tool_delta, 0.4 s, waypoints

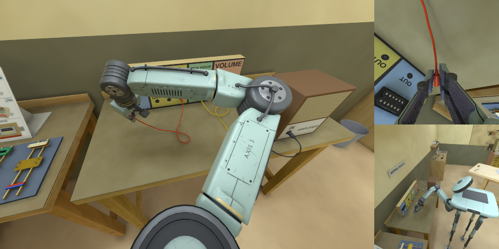R -232 373 430, -23 87 43, -50 28 -82, 11. Base. Head -2 45. Camera 479, 0 70 71, 100 0 0

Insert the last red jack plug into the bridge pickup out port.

R478463534499514554489 B500500500 E500500
